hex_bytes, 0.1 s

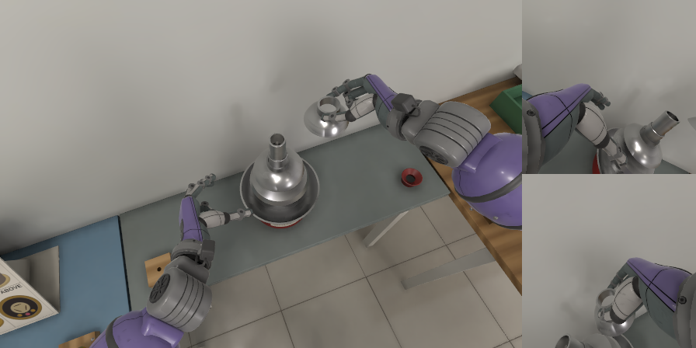R 100 453 381, -79 57 22, 27 0 96, 23, tips 15 20 124, 15 72 125, 6 45 63, -10 42 56. L -109 537 232, 58 53 62, 74 -3 -67, 93, tips 15 7 124, 24 -101 125, 7 -101 125, -10 -40 66. Base. Camera 825, -7 88 46, 100 8 0

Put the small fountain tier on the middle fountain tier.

8C975084F8127FE7F3EB4800800800800800800800800800800800800800800800800800800066800800800800800800800800800800800800800800800
